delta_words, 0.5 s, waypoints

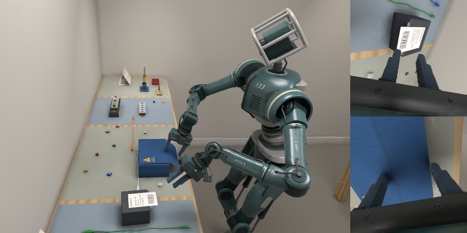R 36 830 1200, -36 93 -3, 92 36 11, 75. L 34 741 860, -73 67 -13, -66 -74 -13, 28. Base. Camera 906, 3 46 89, 100 -6 0

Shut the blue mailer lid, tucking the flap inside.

R left 9 up 64 away 7 tipright 1 close 1 L right 0 B500500500
